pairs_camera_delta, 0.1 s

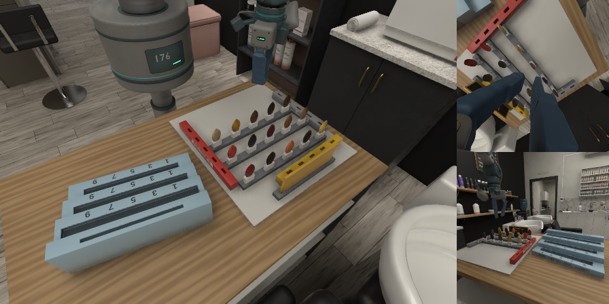R 88 -203 626, -2 64 77, 35 -71 61, 17. Base. Camera 551, 2 -65 -76

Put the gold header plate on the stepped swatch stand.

position x=+19 y=+49 z=-12 rotation rx=+0.0 ry=-7.4 rz=-9.5
